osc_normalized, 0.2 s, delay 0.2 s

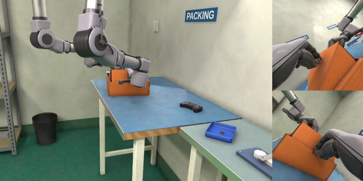R 348 -97 93, 48 54 -69, 46 51 72, 0, tips 14 43 123, 21 53 125, 5 51 126, -12 41 60, -27 39 54. L 376 -8 133, 25 -74 -62, -20 59 -78, 0, tips 15 -47 122, 21 -55 126, 5 -52 126, -12 -42 57, -28 -40 52. Base. Camera -531 -857 377, 75 60 -28, 64 -77 4

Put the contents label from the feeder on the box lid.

[-0.059, -0.077, 0.081, 0.000, 0.000, 0.000, 1.00, 0.000, 0.000, 0.000, 0.000, 0.000, 0.000, 0.000, 0.000, 0.000, 0.000, 0.000, 0.000, 0.000, 0.000, 0.000, -0.009, -0.020, -0.051, 0.010, 0.022, -0.006, 1.00, -0.013, 0.099, 0.036, 0.006, -0.054, 0.019, 0.000, -0.051, 0.020, 0.002, -0.007, -0.021, 0.003, -0.008, -0.016, 0.000, 0.000, 0.000]
